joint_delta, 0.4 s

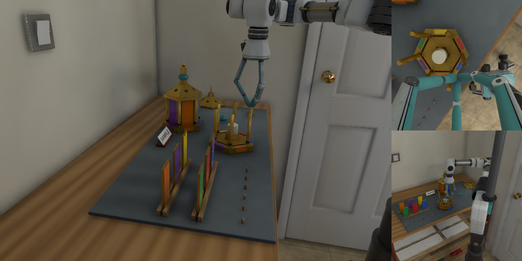R joints 105 92 -103 120 -90 92 66, 339 -397 163, 0 0 -100, -79 61 0, 0, tips 0 -5 199, 5 3 198, -5 3 198. Torso joints 419. Base. Camera 915 326 441, -42 -82 -38, -89 45 2

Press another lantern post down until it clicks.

R537550445504475494457500t500504498i494497497m505497498 B500500500
